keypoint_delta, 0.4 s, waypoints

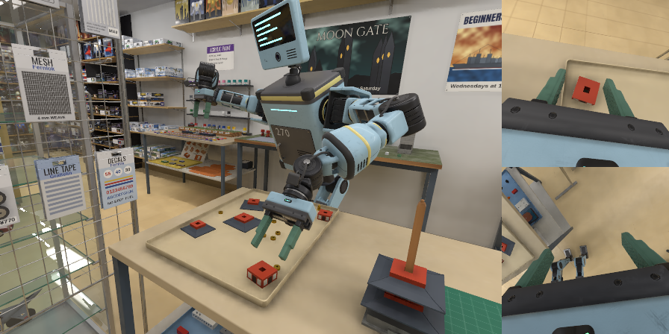R -238 72 1241, -14 98 -11, -58 0 81, 110. L 49 303 487, -48 64 -60, -78 1 63, 62. Base. Camera 386, 1 25 97, 100 -3 0

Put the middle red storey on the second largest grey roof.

R500500500 L497558495490500526474500509 B500500500
